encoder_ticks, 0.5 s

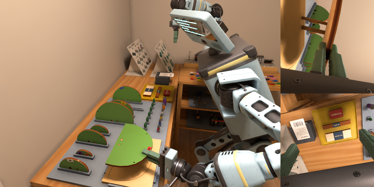R joints 26 142 42 105 149 -98 42, 352 -251 395, 0 0 -100, 0 100 0, 110. L joints 106 116 -112 118 51 35 -68, 401 500 102, 94 -34 -3, 3 0 100, 8. Torso joints 354. Base. Camera 288 1016 635, 21 -86 -46, -97 -23 -2
2344,3662,2523,3242,3741,937,2528,110,3257,3369,770,3396,2626,2451,1278,8,354,0,0,2048

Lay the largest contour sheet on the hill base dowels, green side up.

2344,3662,2523,3242,3741,937,2528,110,3267,3352,735,3380,2640,2471,1251,0,354,0,0,2048
